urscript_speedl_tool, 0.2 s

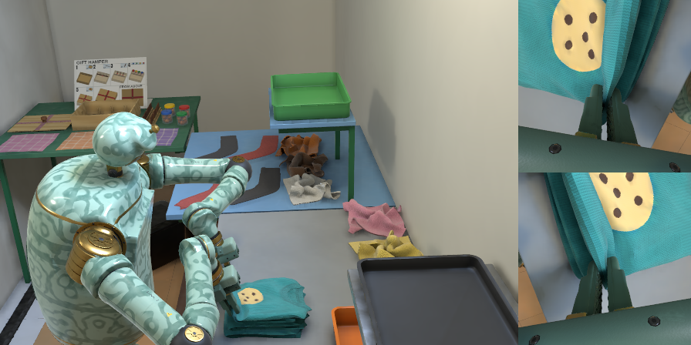R -114 950 1307, 35 92 15, 93 -36 2, 8. L -121 953 1430, 36 92 -11, -93 36 -6, 7. Base. Camera 1027, -2 40 92, 100 5 0

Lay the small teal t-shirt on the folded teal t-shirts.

speedl(in_tool([-0.002, -0.015, 0.009, 0.03, 0.02, 0.02]), a=5) # right
rq_move(238) # right
speedl(in_tool([-0.003, 0.018, 0.015, -0.04, 0.01, -0.01]), a=5) # left
rq_move(245) # left
set_base([0.000, 0.000, 0.00])
